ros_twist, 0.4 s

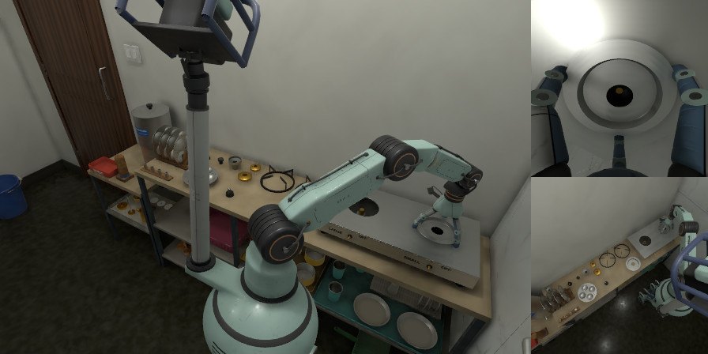R 500 -413 102, 1 0 -100, 34 -94 0, 142, tips 0 -82 145, 72 40 145, -72 41 145. Base. Camera -537 -257 917, 71 40 -58, 50 -87 1

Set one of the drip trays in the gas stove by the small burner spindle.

twist: {linear: {x: 0.000, y: 0.000, z: 0.000}, angular: {x: 0.00, y: 0.00, z: 0.00}}
gripper: {position: 0.142}
thumb: {thumb_x: 0.000, thumb_y: -0.074, thumb_z: -0.021}
index: {index_x: 0.089, index_y: 0.050, index_z: -0.026}
middle: {middle_x: -0.089, middle_y: 0.050, middle_z: -0.024}
cmd_vel: {linear: {x: 0.000, y: 0.000}, angular: {z: 0.000}}
